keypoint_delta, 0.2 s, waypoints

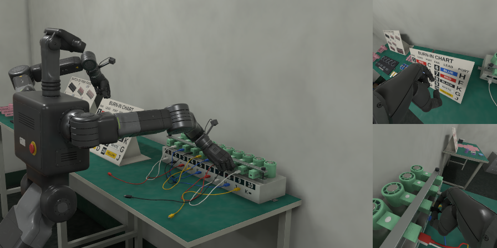R 184 677 1898, 36 88 31, 65 0 -76, 1, tips 16 35 106, 18 57 109, 7 45 62, -10 43 56, -22 42 51. L -369 455 2266, 27 96 -11, -3 -10 -99, 13, tips 17 -27 107, 17 -67 108, 7 -43 74, -10 -40 66, -22 -40 59. Base. Camera 776, 0 25 97, 100 -1 0

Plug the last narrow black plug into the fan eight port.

R498498500491505497496505490t500498500i500502500m500500500r499500500l500500500 L500500500500500496500501504t500500500i500500500m500500500r500500500l500500500 B500500500
